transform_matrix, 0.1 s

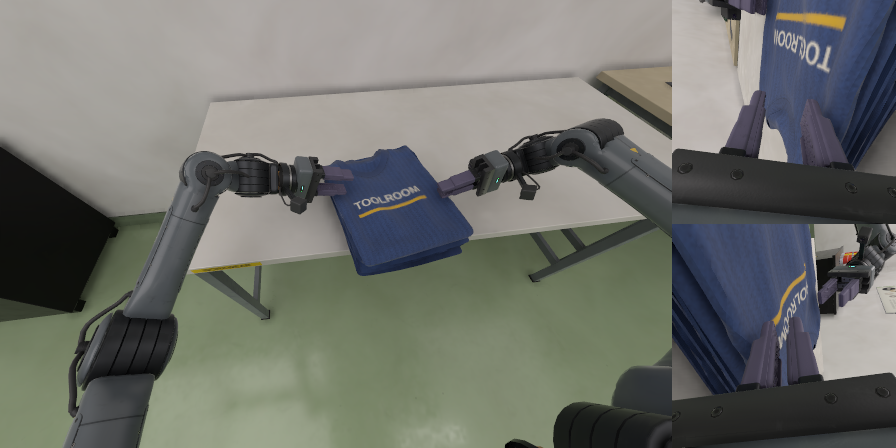R 458 -409 908, 20 92 -34, 8 33 94, 12. L 561 -188 922, -10 -93 -34, 4 34 -94, 36. Base. Head -23 57. Camera 224 -27 1318, 50 -21 -84, -39 -92 0
right matrix: -0.977 0.076 0.200 0.458 0.213 0.333 0.919 -0.409 0.003 0.940 -0.341 0.908; gripper: 0.012
left matrix: -0.994 0.039 -0.104 0.561 0.111 0.338 -0.934 -0.188 -0.001 -0.940 -0.341 0.922; gripper: 0.036
base: 0.000 0.000 0.000
head: -0.399 0.999

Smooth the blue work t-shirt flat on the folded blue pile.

right matrix: -0.975 0.078 0.207 0.469 0.222 0.332 0.917 -0.410 0.003 0.940 -0.341 0.914
left matrix: -0.994 0.038 -0.105 0.576 0.111 0.339 -0.934 -0.190 0.000 -0.940 -0.341 0.927
